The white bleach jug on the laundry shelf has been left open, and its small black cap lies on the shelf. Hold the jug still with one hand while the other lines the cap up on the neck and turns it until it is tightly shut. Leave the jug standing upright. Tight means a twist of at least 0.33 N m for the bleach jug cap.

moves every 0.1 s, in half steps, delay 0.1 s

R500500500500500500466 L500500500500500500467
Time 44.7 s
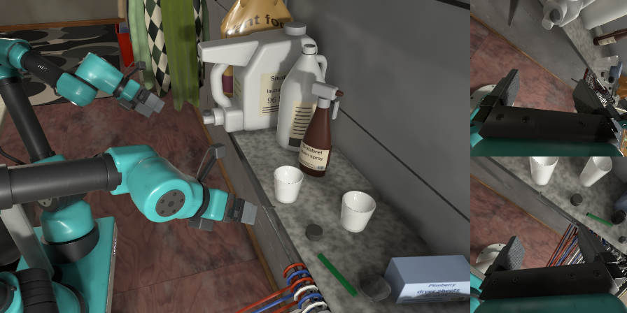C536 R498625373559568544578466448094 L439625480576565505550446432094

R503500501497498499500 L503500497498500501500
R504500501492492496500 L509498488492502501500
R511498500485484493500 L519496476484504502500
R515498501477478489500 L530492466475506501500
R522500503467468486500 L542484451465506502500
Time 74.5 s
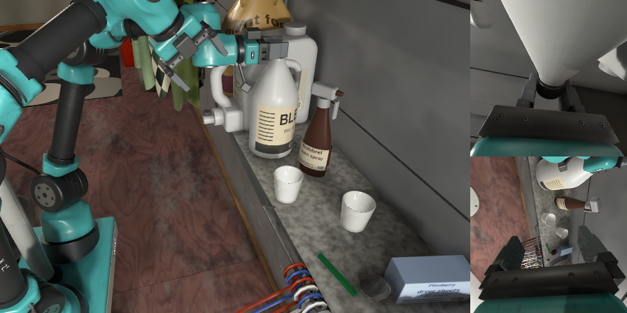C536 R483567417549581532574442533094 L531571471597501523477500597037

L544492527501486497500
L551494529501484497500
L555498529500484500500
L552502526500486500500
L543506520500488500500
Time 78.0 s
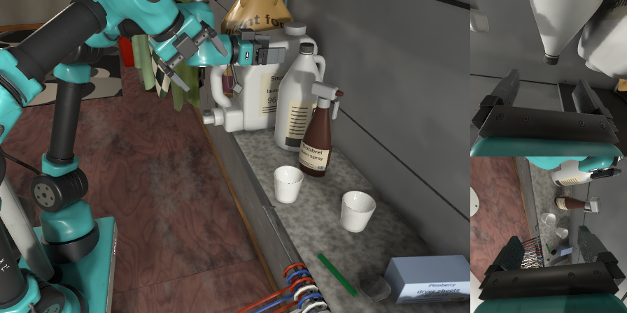C536 R483567417549581532574442533094 L525573471595507532468500595094

hold
hold
hold
hold
hold
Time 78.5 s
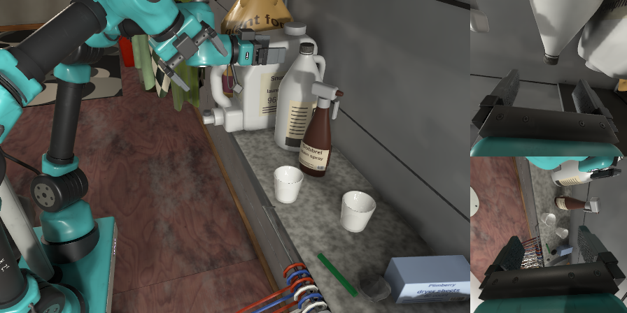C536 R483567417549581532574442533094 L525573471595507532468500595094

hold
hold
hold
hold
hold
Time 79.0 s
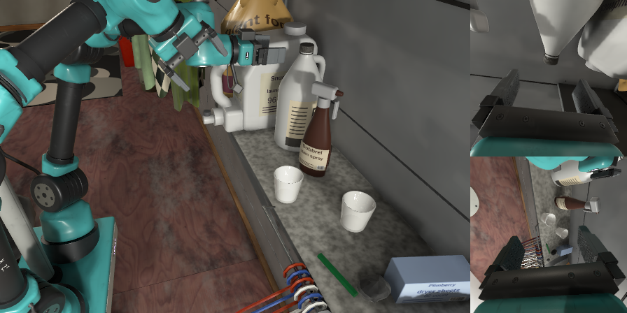C536 R483567417549581532574442533094 L525573471595507532468500595094

hold
hold
hold
hold
hold
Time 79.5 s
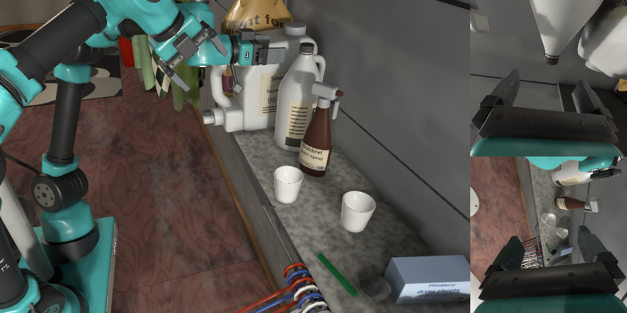C536 R483567417549581532574442533094 L525573471595507532468500595094

done
